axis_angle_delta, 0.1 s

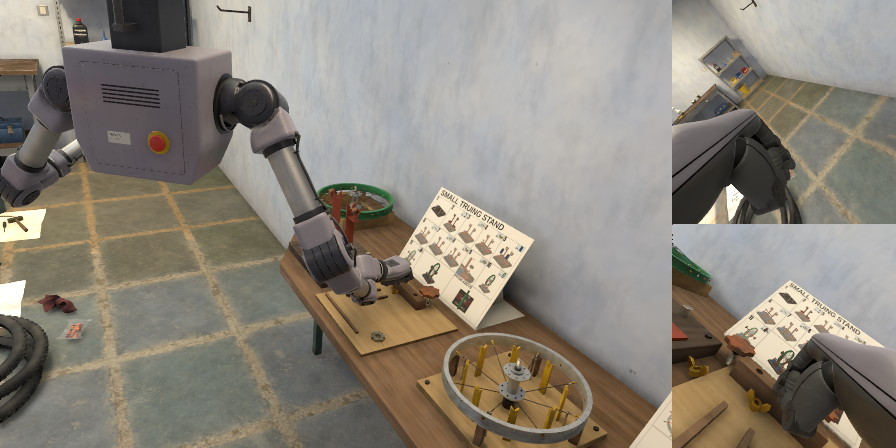R 363 -547 58, 40 -30 -87, 69 -52 50, 0, tips 21 44 80, 20 47 125, 5 44 74, -11 40 66, -27 37 60. L 440 420 282, 0 0 -100, -93 -37 0, 0, tips 21 -44 81, 20 -47 125, 5 -44 74, -11 -40 66, -27 -38 60. Base. Camera -997 -593 871, 89 17 -42, 21 -98 6

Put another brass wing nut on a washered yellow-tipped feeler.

right position: 0.4 0.8 -1.9; rotation: 0.69 0.56 0.46 0.2; thumb: 0.0 0.0 0.0; index: 0.0 0.0 0.0; middle: 0.0 0.0 0.0; ring: 0.0 0.0 0.0; little: 0.0 0.0 0.0
left position: 0.0 0.0 0.0; thumb: 0.0 0.0 0.0; index: 0.0 -0.1 0.0; middle: 0.0 0.0 0.0; ring: 0.0 0.0 0.0; little: 0.0 0.1 0.0
base: 0.0 0.0 0.0
